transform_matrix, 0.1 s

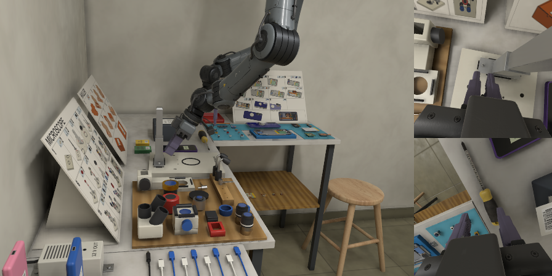R 344 -128 90, 0 -1 -100, 97 25 0, 50. L 359 252 81, 48 23 -85, 43 -90 0, 13. Base. Camera -113 1353 515, 28 -91 -31, -95 -31 5
right matrix: -0.254 0.967 -0.003 0.344 0.967 0.254 -0.006 -0.128 -0.005 -0.005 -1.000 0.090; gripper: 0.050
left matrix: 0.768 0.429 0.476 0.359 0.363 -0.903 0.229 0.252 0.528 -0.003 -0.849 0.081; gripper: 0.013
base: 0.000 0.000 0.000

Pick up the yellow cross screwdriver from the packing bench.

right matrix: -0.457 0.889 0.000 0.350 0.889 0.457 0.002 -0.109 0.001 0.001 -1.000 0.071
